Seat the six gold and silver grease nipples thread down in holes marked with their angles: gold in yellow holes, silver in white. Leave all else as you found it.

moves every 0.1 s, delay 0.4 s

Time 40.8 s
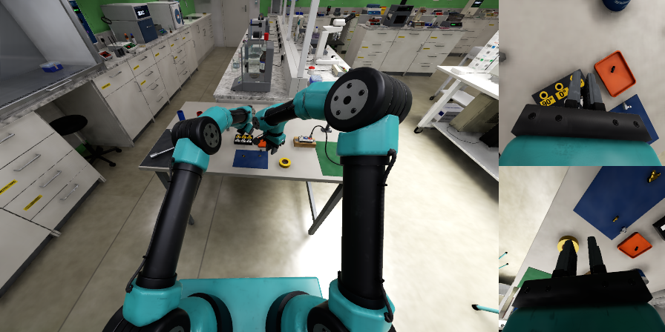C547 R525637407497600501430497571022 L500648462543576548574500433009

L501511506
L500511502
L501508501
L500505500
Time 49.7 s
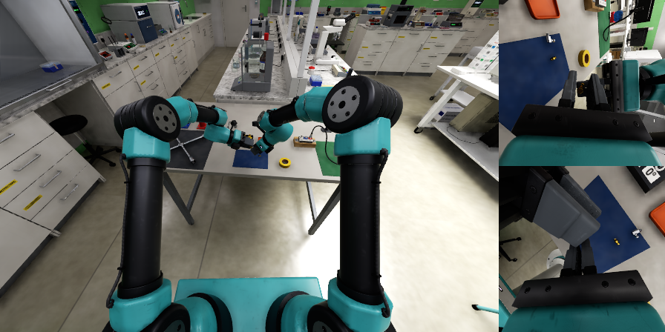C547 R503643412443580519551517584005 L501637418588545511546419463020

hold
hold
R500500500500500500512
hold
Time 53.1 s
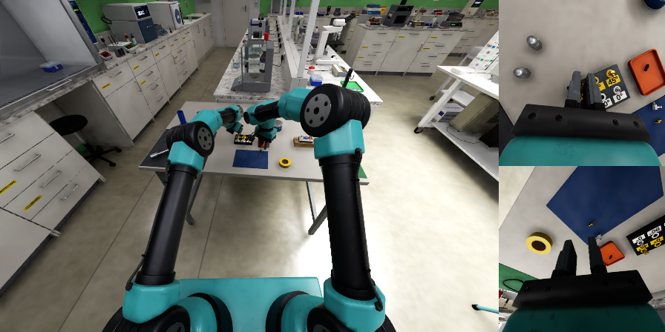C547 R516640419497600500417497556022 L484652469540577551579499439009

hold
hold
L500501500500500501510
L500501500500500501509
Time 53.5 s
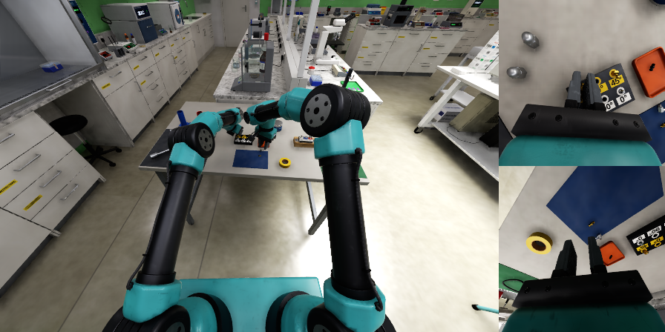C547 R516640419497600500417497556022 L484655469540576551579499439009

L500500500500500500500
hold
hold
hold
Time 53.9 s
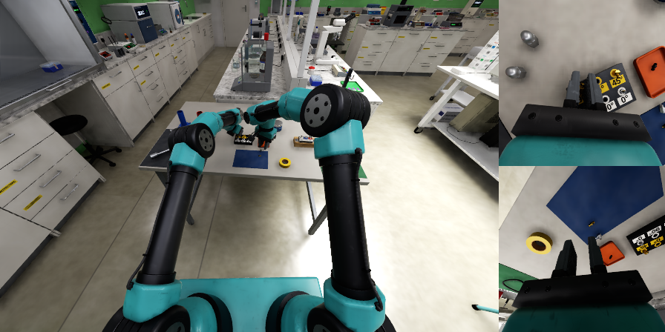C547 R516640419497600500417497556022 L484655469539577551579500439016

R499502501500490500500 L500485500
R497504501501478500500 L499471498499500499514
R496506502501466500500 L498466488495498495500
R495507503501457500500 L497472476489497490500
R494508503502451500500 L495476463482496484500
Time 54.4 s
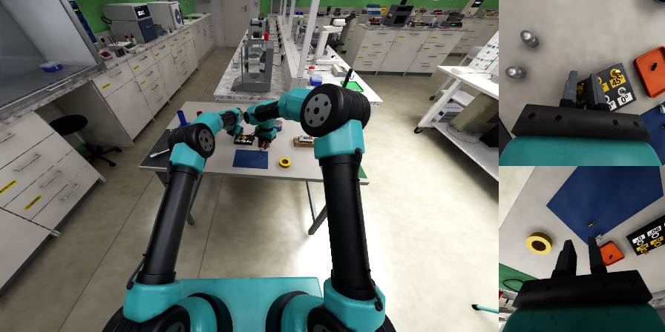C547 R516640419497600500416497554022 L484655469539577550579500439018

R494509503502448500500 L493482452477494478500
R494509503502447500500 L492484446475494474500
R494509503502447500500 L492484445476495472500
R494508503502448500500 L493484451480496474500
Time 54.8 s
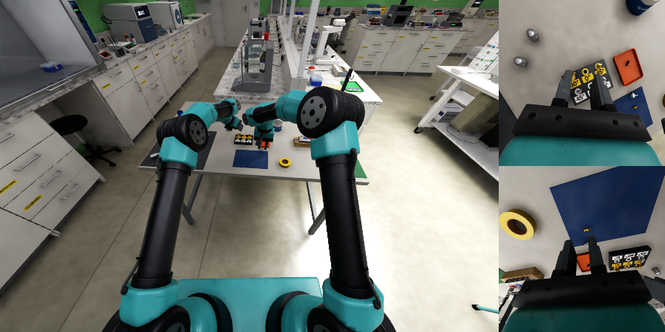C547 R514643420497600500400497502022 L483641462546577544580485442032

R494508503501448500500 L494485457483496476500
R495508502501451500500 L496488466487497480500
R495508502502456500500 L496492476491498485500
R493513504502471500500 L498495486495500492500
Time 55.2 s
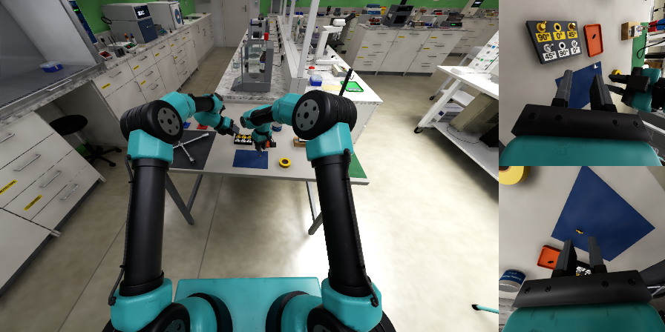C547 R511647422497600500428498430022 L480634439571566524570439462032

R489521506500488500500 L499499495498500497500
R491518504 L500500499
R496508502
hold
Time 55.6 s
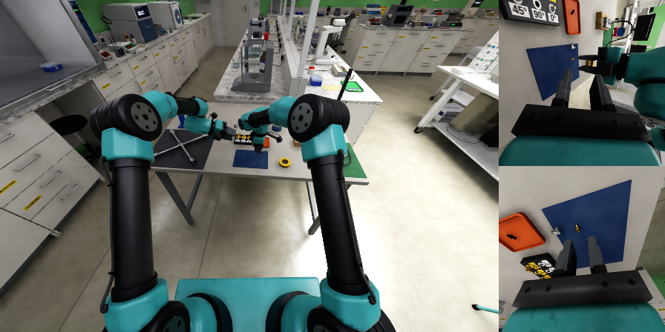C547 R509651423497600500489500401022 L478629426585549518552418477032

R500500500
hold
R500506500
R499514500
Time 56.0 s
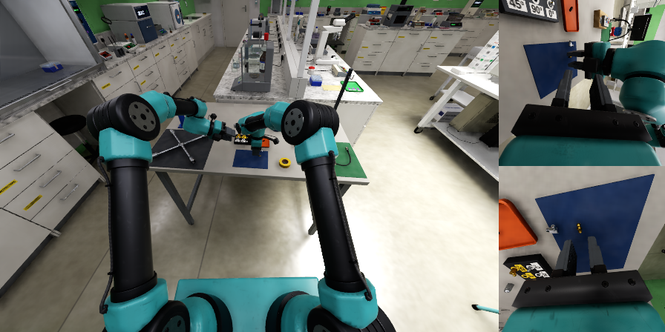C547 R506656424497600500495499400022 L478629426586548518551417477032

R499516499
R499511499
R500505500
R500502500
R500501500501499500478
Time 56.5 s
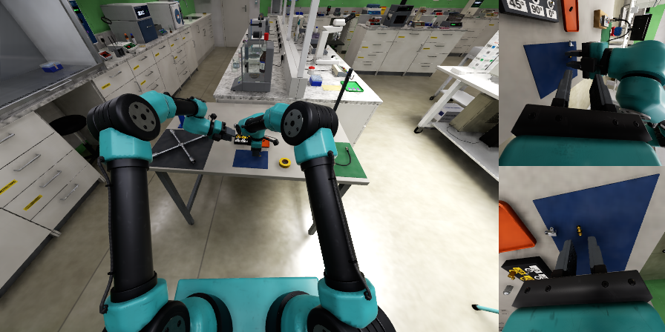C547 R506659424497600500494500400022 L478629426586548518551417477032

hold
R500501500500500500500
hold
hold
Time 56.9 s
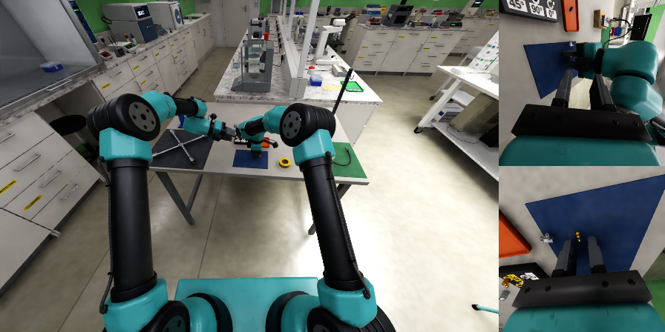C547 R506662424497600500494500400022 L478629426586548518551417477032

hold
hold
hold
R500487499
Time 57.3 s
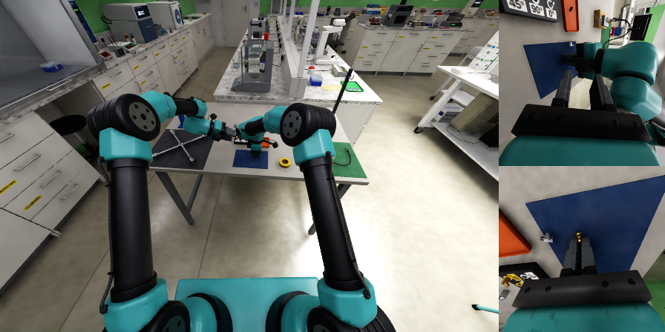C547 R506662424497600500495500400005 L478629426586548518551417477032

R500475499500502500500
R499476498500513502500
R499486497498526504500
R499491497497539507500
R499493497496547508500
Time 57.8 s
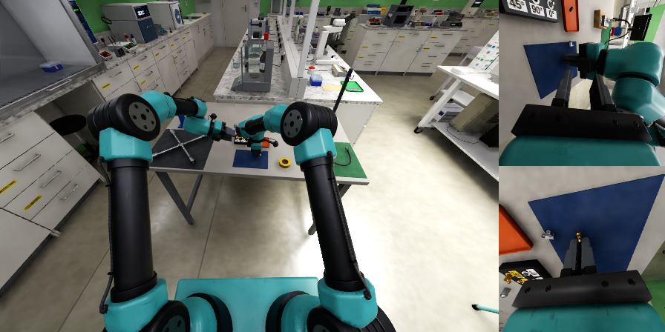C547 R506660424497600500495500400005 L478629426586548518551417477032

R499494497495550509500
R498494497494552509500
R498495497492551509500
R498494497491551510500
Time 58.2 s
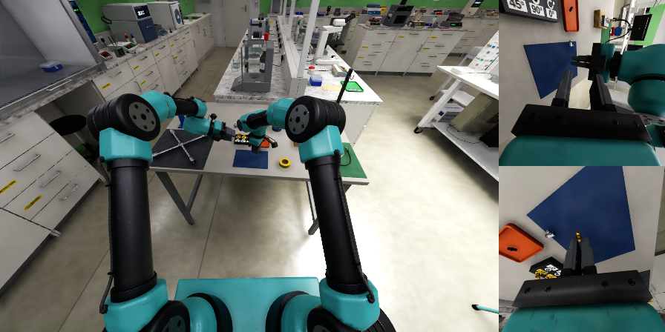C547 R505652423490599501452495413005 L478629426586548518551417477032

R499495496490551510500
R499494496488551510500
R499494497487549510500
R499495496486549511500
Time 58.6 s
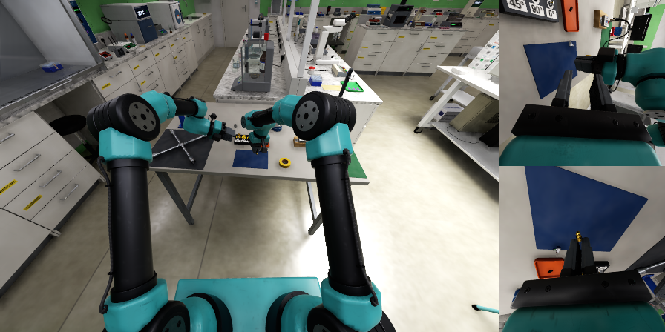C547 R504650421478597504406479472005 L478629426586548518551417477032

R499494496485550511500
R499493497485550512500
R498495497484548512500
R499495497483547512500 L502500501
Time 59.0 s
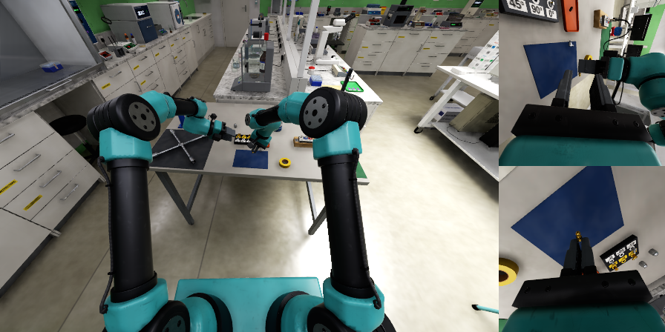C547 R504648420467594507418468547005 L478629426586548518551417477032

R499494496482546513500 L513500506
R499494496482544513500 L525500510
R500496498485537511500 L531502510
R500496498488529509500 L531504507
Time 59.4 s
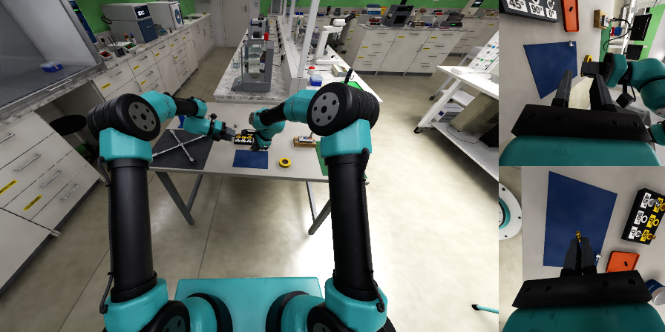C547 R503645418458590513479476595005 L478629426586548518551417477032

R500497498491521507500 L527508499
R499499499494514505500 L519511493
R499500500496507503500 L510507494
R500500500499502501500 L504503497
